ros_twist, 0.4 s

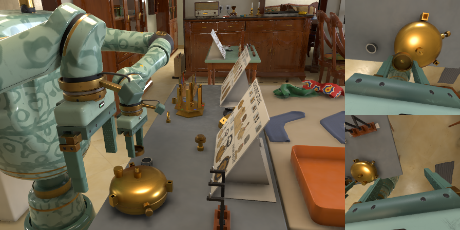R 391 -370 316, 1 0 -100, -1 -100 0, 110. L 333 -16 145, 0 1 -100, -13 -99 -1, 50. Base. Camera 604 -757 571, -18 91 -38, 98 18 -4

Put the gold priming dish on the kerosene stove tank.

right_twist: {linear: {x: 0.000, y: 0.000, z: 0.000}, angular: {x: 0.00, y: 0.00, z: 0.00}}
right_gripper: {position: 0.110}
left_twist: {linear: {x: -0.023, y: -0.107, z: 0.000}, angular: {x: 0.00, y: 0.00, z: 0.00}}
left_gripper: {position: 0.040}
cmd_vel: {linear: {x: 0.000, y: 0.000}, angular: {z: 0.000}}
